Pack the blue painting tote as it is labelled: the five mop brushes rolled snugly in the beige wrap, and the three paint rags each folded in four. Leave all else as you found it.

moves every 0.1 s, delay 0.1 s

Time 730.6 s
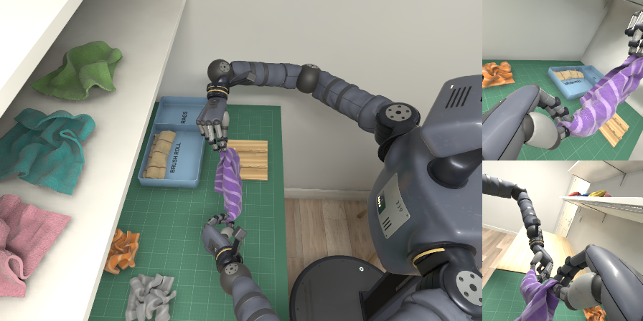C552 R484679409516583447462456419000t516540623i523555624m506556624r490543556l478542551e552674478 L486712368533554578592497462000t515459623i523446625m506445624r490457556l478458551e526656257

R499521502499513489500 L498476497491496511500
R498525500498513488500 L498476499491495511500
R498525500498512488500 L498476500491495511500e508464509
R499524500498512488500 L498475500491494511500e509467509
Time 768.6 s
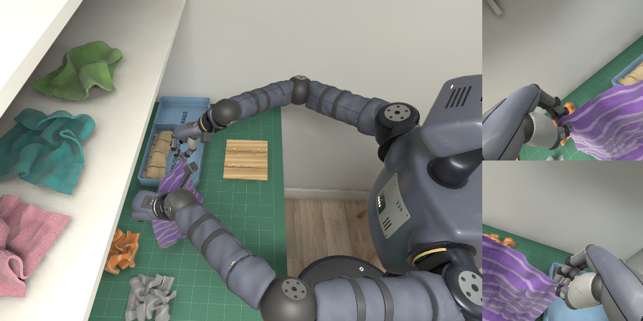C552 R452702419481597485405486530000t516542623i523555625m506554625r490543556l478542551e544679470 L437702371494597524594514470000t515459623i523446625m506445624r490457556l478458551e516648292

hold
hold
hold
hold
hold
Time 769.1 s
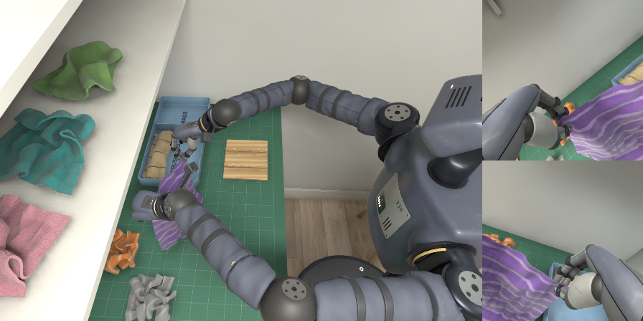C552 R452702419481597485405486530000t516542623i523555625m506554625r490543556l478542551e544679470 L437702371494597524594514470000t515459623i523446625m506445624r490457556l478458551e516648292

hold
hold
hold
R501496500 L501496500
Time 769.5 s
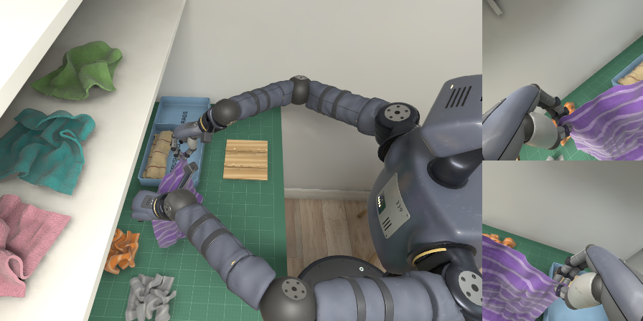C552 R452702419481597485405486530000t516542623i523555625m506554625r490543556l478542551e544679470 L437702371494597524594514470000t515459623i523446625m506445624r490457556l478458551e516648292

R502492500 L501492499
R502490500 L502490499
R502491500 L503491499
R502491499 L502491499
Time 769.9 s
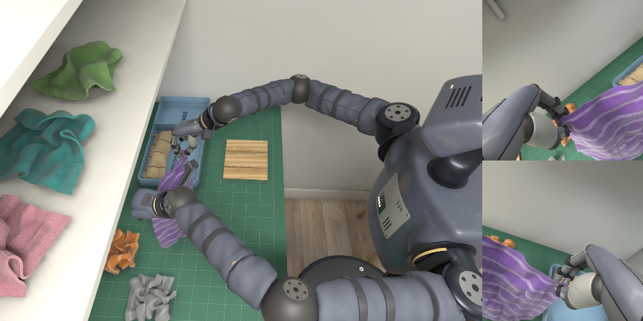C552 R452699419481597485406486530000t516542623i523555625m506554625r490543556l478542551e544678470 L437699371494597524594514470000t515459623i523446625m506445624r490457556l478458551e516647292

R502492499 L501491499
R502495500
R501498500 L501498500
hold
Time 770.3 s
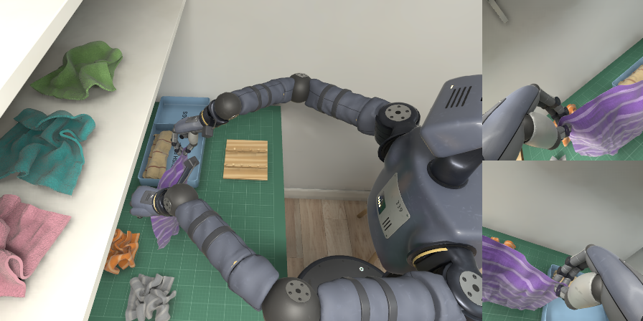C552 R453696419481597485406486530000t516542623i523555625m506554625r490543556l478542551e544677470 L438696371494597524594514470000t515459623i523446625m506445624r490457556l478458551e517645291

hold
hold
hold
hold
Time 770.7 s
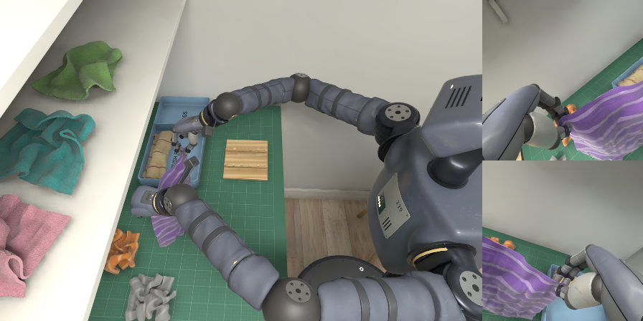C552 R453696419481597485405486530000t516542623i523555625m506554625r490543556l478542551e544677470 L438696371494597524594514470000t515459623i523446625m506445624r490457556l478458551e517645291

hold
hold
hold
R504503498500500501500 L503504497500500501500
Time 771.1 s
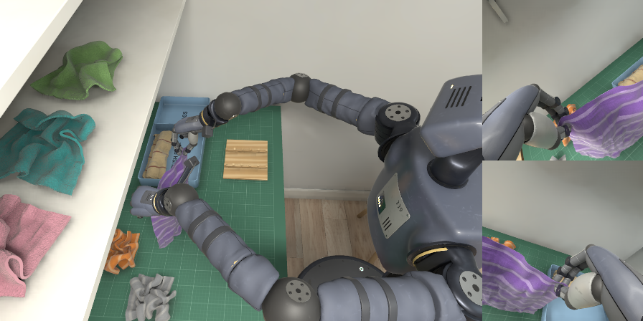C552 R453696419481597485405486530000t516542623i523555625m506554625r490543556l478542551e544677470 L438696371494597524594514470000t515459623i523446625m506445624r490457556l478458551e517645291

R507507495500500502500 L506507495501500502500e502496491
R508509494 L508508494
R508508494500500501500 L508508494500500501500
R507509495500500502500 L508509495500500501500
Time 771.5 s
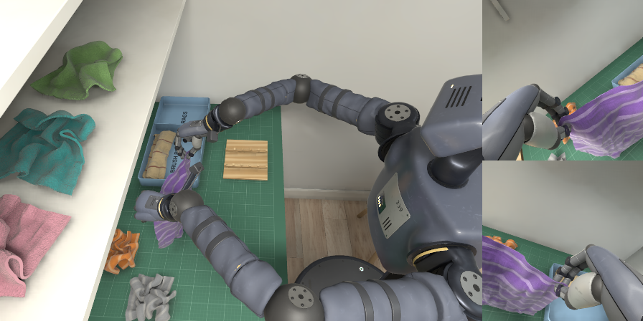C552 R455699417479597485406484530000t516542623i523555625m506554625r490543556l478542551e545679471 L440699369492597525594516470000t515459623i523446625m506445624r490457556l478458551e517644288

R507509495501500502500 L508509494501500502500
R511509495 L511509495
R514508495501500501500 L514508495500500501500
R515508495500500502500e507501506 L515508495500500501500
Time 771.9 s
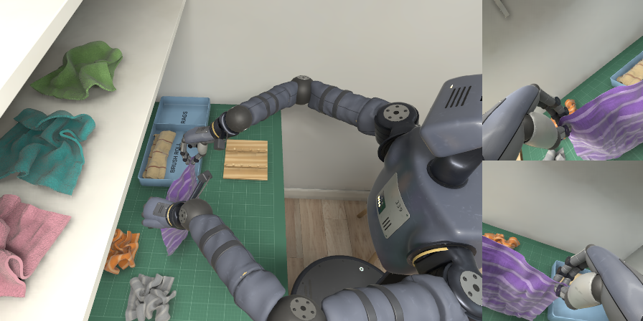C552 R459703415477596486406482530000t516542623i523555625m506554625r490543556l478542551e547681472 L444703367490596525594518470000t515459623i523446625m506445624r490457556l478458551e518644283

R515508495 L515508495
R515508496501500501500 L515508495501500502500e503499489
R515509495501500501500 L515508495
R514509495 L514509496
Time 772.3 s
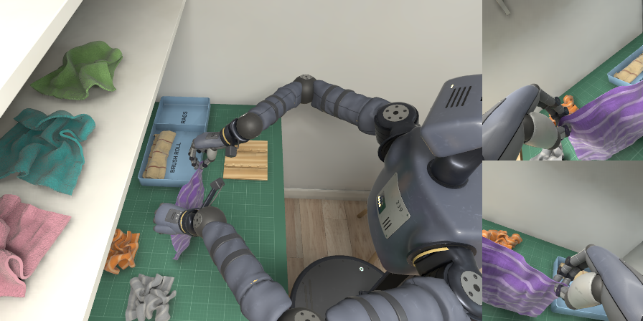C552 R466707413475596487407479529000t516542623i523555625m506554625r490543556l478542551e550682475 L451707365487596526593521471000t515459623i523446625m506445624r490457556l478458551e519644278

R513510496 L513511496
R512511497 L512511496
R512512496 L512511497
R512511496 L512511496
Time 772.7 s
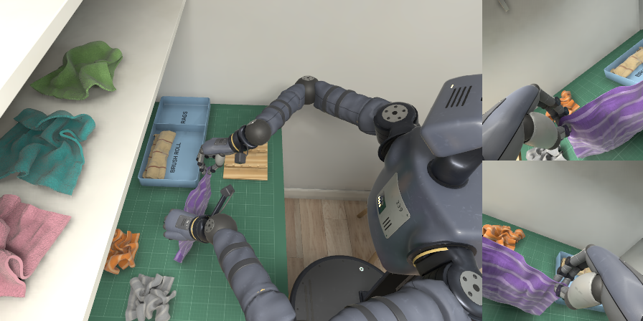C552 R471711411474596487407479530000t516542623i523555625m506554625r490543556l478542551e553684476 L456711363487596526593521471000t515459623i523446625m506445624r490457556l478458551e520646274

R512510496 L512511496
R512511496 L512511496
R512511496 L512511496
R512511497 L512511496
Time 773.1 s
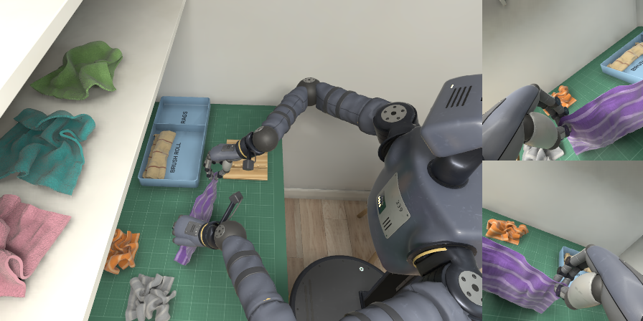C552 R476716409474596486407479529000t516542623i523555625m506554625r490543556l478542551e555687477 L461716361487596526593521471000t515459623i523446625m506445624r490457556l478458551e521649271

R512511497 L513511497e501505496
R513511496 L513511496
R513510495 L513510496
R513510495 L513511496
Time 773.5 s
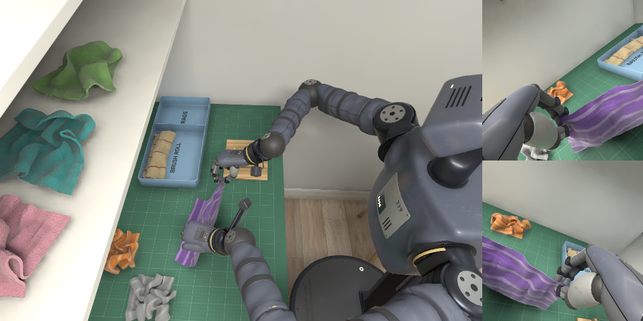C552 R482721408474596487407479529000t516542623i523555625m506554625r490543556l478542551e557689478 L467721359487596526593521471000t515459623i523446625m506445624r490457556l478458551e521652268

R513511496 L513511496
R513511496 L513511495
R514511496 L513510496
R513510496 L514511496
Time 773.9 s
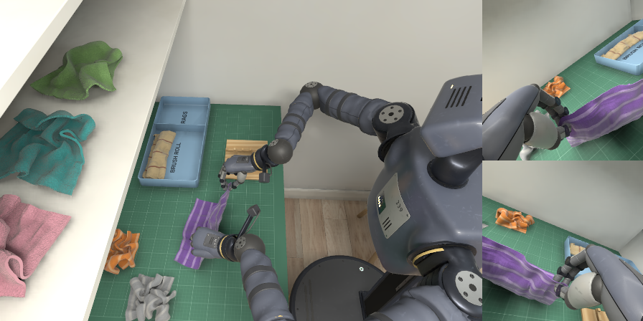C552 R488725406474596486407479529000t516542623i523555625m506554625r490543556l478542551e559692478 L473726358487596526593521471000t515459623i523446625m506445624r490457556l478458551e522656265

R513511496e503503501 L513511496
R513511496e503503501 L513510496e502506495
R513510496e504504501 L513510496e502505495
R514509496 L514510496e502506496
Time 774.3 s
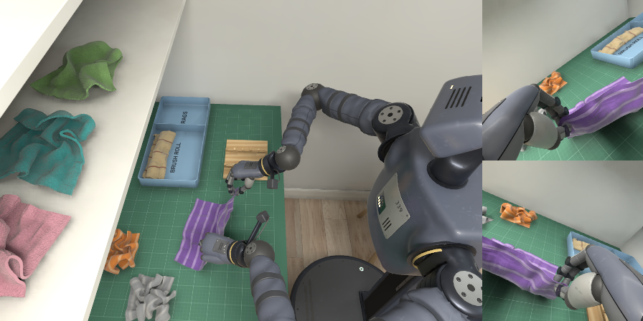C552 R493730404474596486407479529000t516542623i523555625m506554625r490543556l478542551e561694478 L478730356487596526593521471000t515459623i523446625m506445624r490457556l478458551e523660262

R514509495 L515510495
R514509495500500499500 L514509495499500499500
R514509495 L514509495
R514509496499500499500 L514509496500500499500
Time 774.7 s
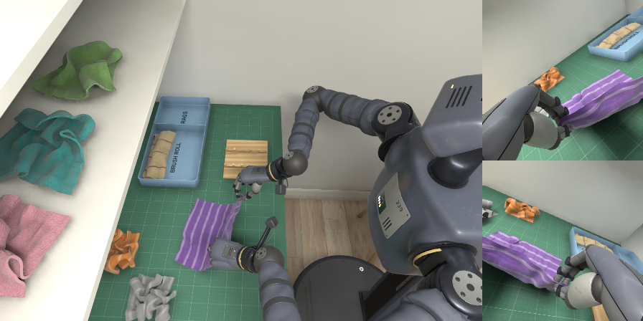C552 R499734402475596486407480530000t516542623i523555625m506554625r490543556l478542551e562696478 L484734354488596525593520470000t515459623i523446625m506445624r490457556l478458551e525663260

R515509496 L514509496500500499500
R514509496500500499500 L514508496
R514509495 L514509495499500499500
R514509495500500499500 L514509495
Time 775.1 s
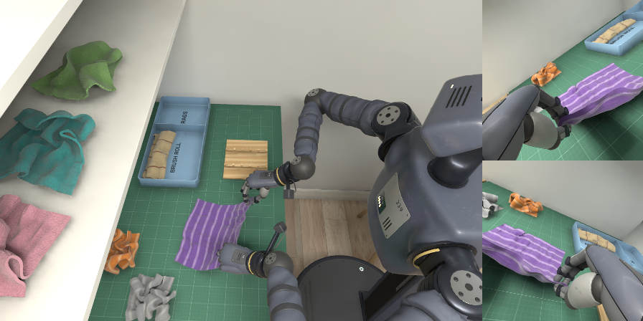C552 R505738400476596486406481530000t516542623i523555625m506554625r490543556l478542551e564699478 L490738352489596525594519470000t515459623i523446625m506445624r490457556l478458551e526666258

R513508495 L513508496500500499500e502503497
R508505497 L509505498e501501498
R503502500500500499500
hold
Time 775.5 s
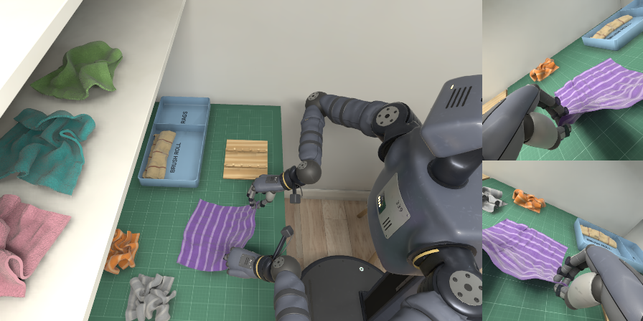C552 R510741399477596486406482530000t516542623i523555625m506554625r490543556l478542551e565702477 L495741350490596525594518471000t515459623i523446625m506445624r490457556l478458551e527668256

hold
hold
hold
R496498501 L495499501500500499500
R491496503499500499500 L491497503499500498500
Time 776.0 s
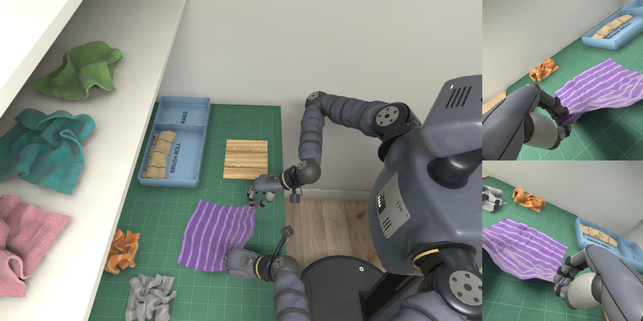C552 R510741399478596486406483530000t516542623i523555625m506554625r490543556l478542551e565701477 L495741350490596525594518470000t515459623i523446625m506445624r490457556l478458551e527668256

R488496504499500498500e496491502 L488496504499500498500
R488496504499500498500 L489496504
R489496503 L489496503500500499500
R489496503500500499500 L489496503500500498500
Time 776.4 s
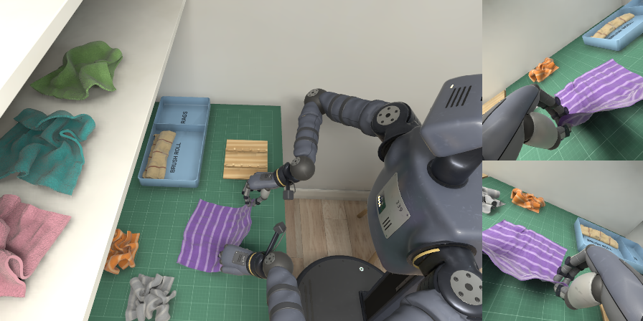C552 R505739400480597485406485530000t516542623i523555625m506554625r490543556l478542551e564699478 L490740352492597524594515470000t515459623i523446625m506445624r490457556l478458551e525666258

R489496503499500498500 L488496504499500498500
R489496504499500498500 L489496504499500498500
R489496504500500498500 L489496504
R489496504500500498500 L489496503500500499500
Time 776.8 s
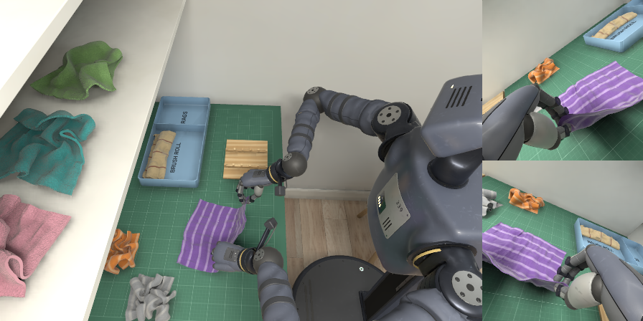C552 R501738402482597484405488530000t516542623i523555625m506554625r490543556l478542551e563697478 L486738353495597523595512470000t515459623i523446625m506445624r490457556l478458551e524663261

R489498503 L489497503500500498500e496492509
R489500504499500499500 L489499503499500498500e496492508
R489501503499500498500 L489501504499500498500e496494508
R488501504 L489502504
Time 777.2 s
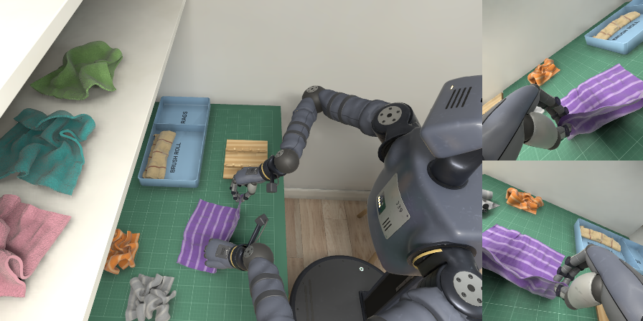C552 R496737403485597483405490530000t516542623i523555625m506554625r490543556l478542551e561696478 L481737355498597523595509470000t515459623i523446625m506445624r490457556l478458551e522660264

R489502503499500498500 L489502503500500498500
R489501503 L489501503
R489501503500500499500 L488501503499500499500
R489501503500500498500 L489501504499500498500
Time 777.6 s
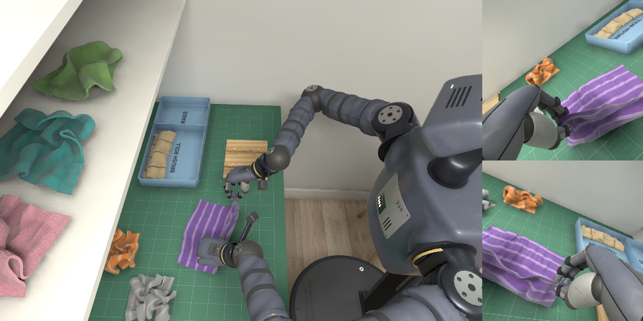C552 R491738405487598482405493530000t516542623i523555625m506554625r490543556l478542551e560695477 L476738356500597522595507470000t515459623i523446625m506445624r490457556l478458551e521659268

R489501504499500498500 L489501504
R489501504499500499500 L489501503500500499500
R490503504500500499500 L490504503499500499500
R490505503500500499500e496497499 L490505503499500499500e496498511
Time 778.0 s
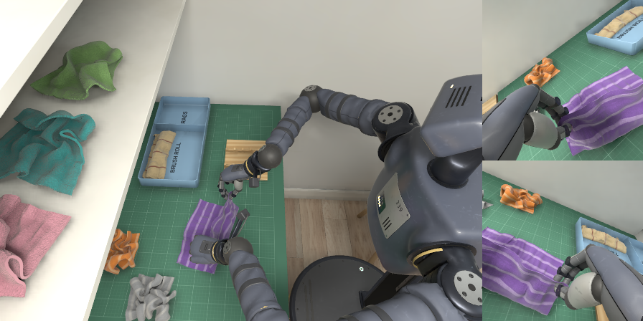C552 R486738406490598481405496530000t516542623i523555625m506554625r490543556l478542551e559694477 L471739358502598521595504470000t515459623i523446625m506445624r490457556l478458551e519658271

R490506503 L490506503500500499500
R490506503500500499500 L490505503
R491506503 L491506503500500499500
R490505503499500499500 L490506503
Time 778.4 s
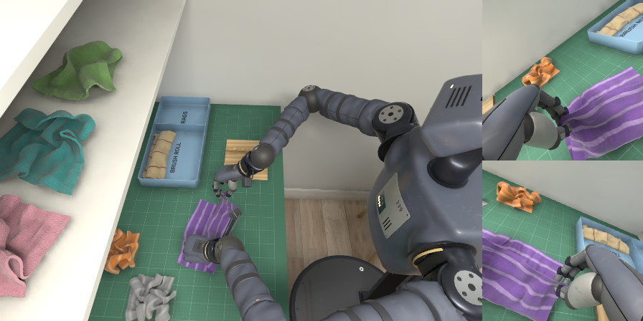C552 R482741408492598481405498530000t516542623i523555625m506554625r490543556l478542551e557694476 L467741359504598521595503470000t515459623i523446625m506445624r490457556l478458551e518659275

R490506503 L490505503
R490506504 L490505503499500499500
R491506503500500499500 L490506503
R491505503 L491506503
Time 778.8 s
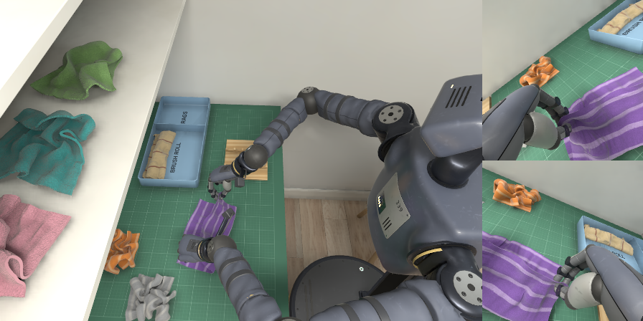C552 R478743409493598480405499530000t516542623i523555625m506554625r490543556l478542551e556695475 L463743361505598520595501470000t515459623i523446625m506445624r490457556l478458551e517660280

R494503502 L495503502
hold
hold
hold
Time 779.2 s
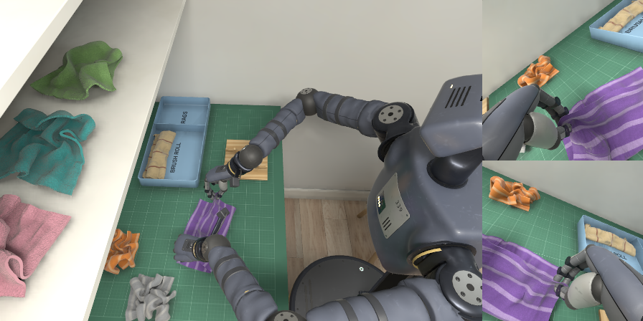C552 R475745410494598480405500530000t516542623i523555625m506554625r490543556l478542551e555695474 L460745362506598520595500469000t515459623i523446625m506445624r490457556l478458551e516661282

L500500500
R499501500 L499501500
R496504500500499499500 L497504499499499499500
R492507500501498498500 L495507498499498498500
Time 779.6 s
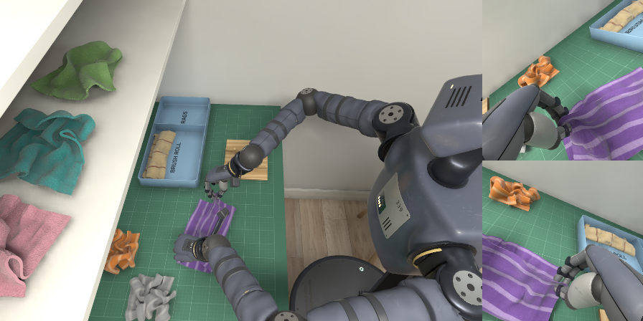C552 R475745410493598480405500530000t516542623i523555625m506554625r490543556l478542551e555695474 L460745362506598520595501470000t515459623i523446625m506445624r490457556l478458551e516661282

R490508500501498498500 L493509498499498498500e498502509
R490508500500498498500 L493509498498498499500
R491508501500498498500 L493508499498498499500
R491508501501498498500 L494508499498498499500
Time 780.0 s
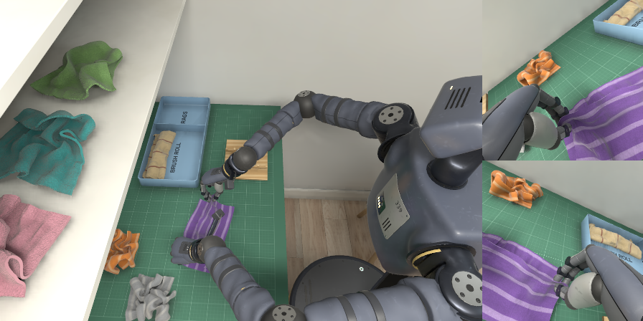C552 R471749410497598481404502527000t516542623i523555625m506554625r490543556l478542551e553696471 L457749361507598518596498472000t515459623i523446625m506445624r490457556l478458551e515662285

R491508501 L494508498499498499500
R491508500501499499500 L494508498499499499500
R493507501500499499500 L494508499499499499500
R495506501e497498497 L496507500
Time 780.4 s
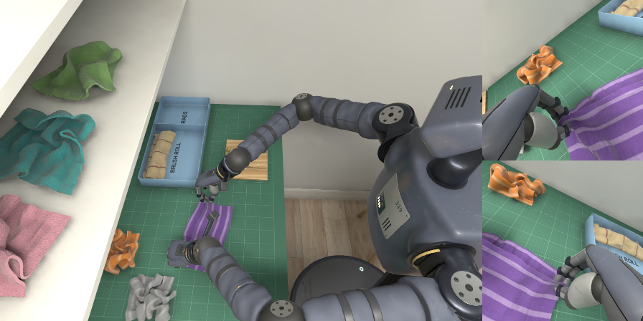C552 R467752411500598482403505525000t516542623i523555625m506554625r490543556l478542551e551697469 L455752360509598516597495475000t515459623i523446625m506445624r490457556l478458551e515665288

R497506501 L497506501
R498506500 L497506501
R497507501 L497506501
R496506501 L496506501e501508501
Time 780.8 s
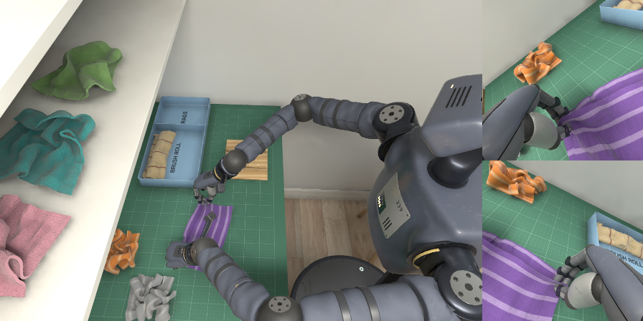C552 R466755411500598482403505525000t516542623i523555625m506554625r490543556l478542551e550697468 L453755360509598515597495475000t515459623i523446625m506445624r490457556l478458551e515667290

R497506501 L497506501e500512501
R498505501 L497506500e501511500
R499503500 Le501506499
L500501500
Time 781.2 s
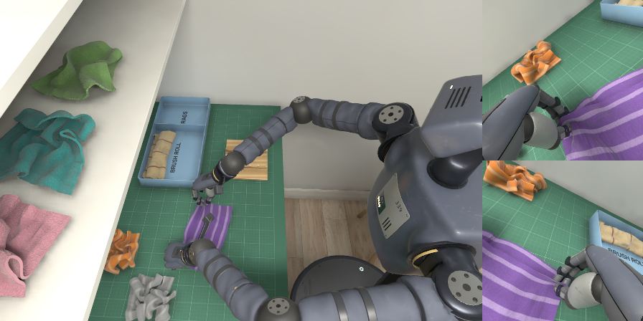C552 R464758411500598482403505525000t516542623i523555625m506554625r490543556l478542551e549698467 L451758361509598516597495475000t515459623i523446625m506445624r490457556l478458551e515672291

R500500500
hold
hold
R498500500 L498500500
R496500501 L495500500
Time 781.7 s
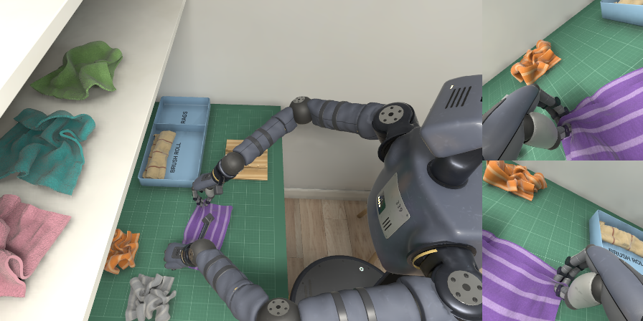C552 R464758411500598482403505525000t516542623i523555625m506554625r490543556l478542551e549698467 L451758361509598515597495475000t515459623i523446625m506445624r490457556l478458551e515672291

R496500501 L495500500
R496499501t501507498 L495500500
R496499501t500504499i500498499m500498499r500499502l500499501 L496500500t501495499m500502500
Rt500498501i500501500m500502500r500498505l501498505 L497500500i499503499
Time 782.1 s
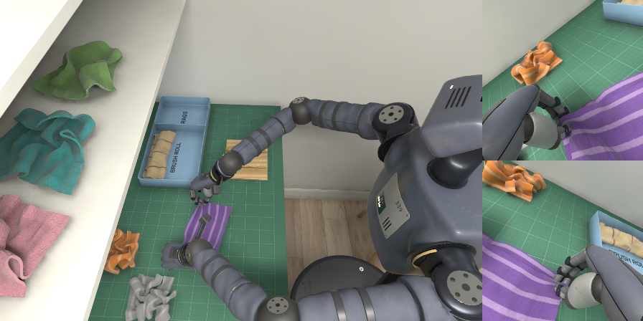C552 R462758412500598482403505525000t516542623i523555625m506554625r490543556l478542551e549698466 L449758361509598516597495475000t515459623i523446625m506445624r490457556l478458551e515673292

R498500501t499493502i501503501m500504501r500496507 L498500500t500498499i500501499m500501500r500501502l500501501
R498500501t499490502i500505501m500506501r500498507l501498507 L498500501t500504500i500497500m500497500r500501504l501501503
R498500500t500492501r500499505 L498500501t500507501i500494500m500495501r500504507l501502508
R498500500i500503500r500501503 L498499501t500508502i500493501m500494501r500502508l500502505
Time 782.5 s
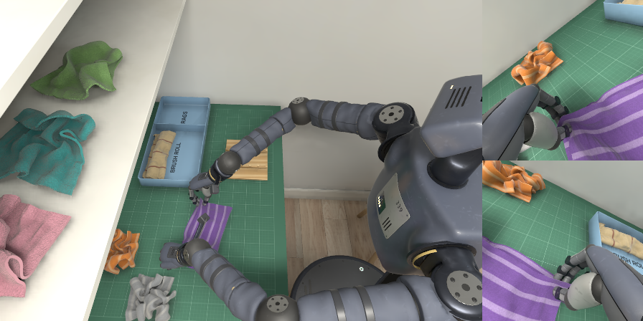C552 R461758412500598482403505525008t515535625i524559625m506559626r490540564l479539558e548698466 L448758361509598515597495475001t515460623i523445625m507444624r490458558l478459552e515674293

R498500500t500497500i500503500m500503500r500500502 L498499500t500507501i500494501m500495501l500501503
R498499500 L498500500t500506500i500496500m500496500l500500502
R498499501t500497500i500503500m500504500 L498500501i500497500m500496500r500500502
R497500501t500497500i500503500 L498500501t500503500i500497500r500500501
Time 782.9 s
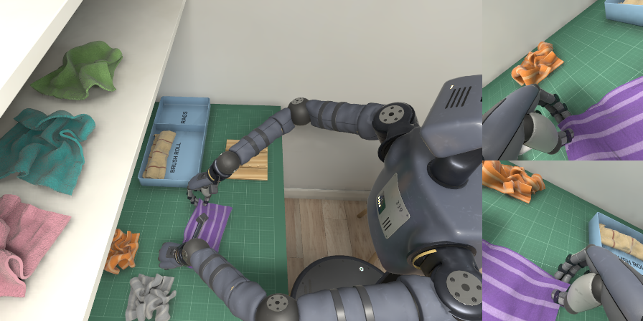C552 R460758412500598482403505525016t515532625i523562625m506562626r490540566l479539559e548698465 L447758361509598515597495475016t515469624i523438625m507438625r490460565l478461558e515674293

Rt500496500i500504500m500504500 L498500500t500503500i500497500m500496500l500500501
R498499500501499500500 L498498500t500503500i500497500
R499492500501496501500t500495500i500504500m500504500 L498492500
R499486499501493501500t500497500 L498486499
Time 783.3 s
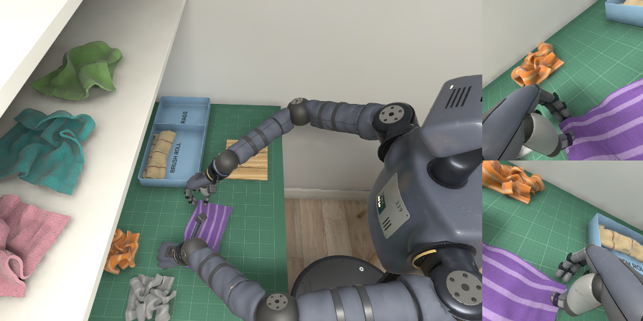C552 R459757413500598483403505523024t515528625i523566625m506566626r490540566l479539559e547698465 L446758362509598516597495475023t515472624i523434625m507434625r490460566l478461559e515675294

R500483500502491502500t500495500i500505500m500505500 L498482498
R500482500502491502500t500498500i500502500m500502500 L499482499t500501500i500499500m500499500
R500482500502491502500t500494500i500505500m500505500 L499483499e499486498
R500484499502490502500t500497500i500502500m500502500 L499484498500501500500e500487496
